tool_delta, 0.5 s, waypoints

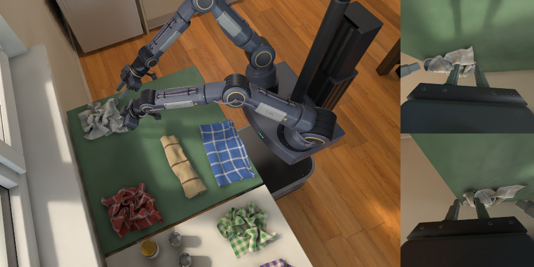R -386 1015 762, -67 68 -29, 40 0 -92, 37. L -356 1008 600, -67 75 4, -5 0 -100, 35. Base. Camera 1867, -3 88 48, 100 3 0

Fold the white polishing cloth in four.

R512507523500495500500 L510493525500500500496
